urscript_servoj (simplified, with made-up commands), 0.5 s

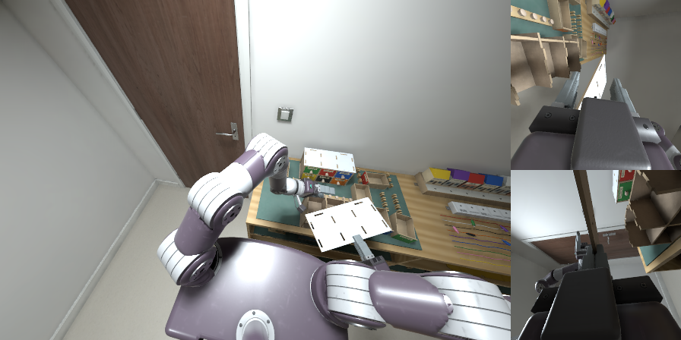R joints 89 56 46 92 -115 -85 75, 264 -336 278, 89 45 2, 3 -2 -100, 6. L joints -31 46 28 93 -51 -64 85, 421 -213 320, 20 -93 -31, -19 -34 92, 60. Torso joints 932. Base. Camera 14 11 968, 58 12 -81, 20 -98 0
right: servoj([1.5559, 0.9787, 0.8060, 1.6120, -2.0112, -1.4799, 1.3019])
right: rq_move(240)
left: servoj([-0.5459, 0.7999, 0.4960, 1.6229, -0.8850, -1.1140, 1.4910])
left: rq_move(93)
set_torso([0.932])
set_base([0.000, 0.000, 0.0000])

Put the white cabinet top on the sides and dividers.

right: servoj([1.7391, 1.3502, 0.9540, 1.4186, -1.7235, -1.4746, 1.0002])
right: rq_move(255)
left: servoj([-0.5472, 0.8019, 0.4951, 1.6205, -0.8837, -1.1126, 1.4914])
set_base([0.000, 0.000, -0.0001])
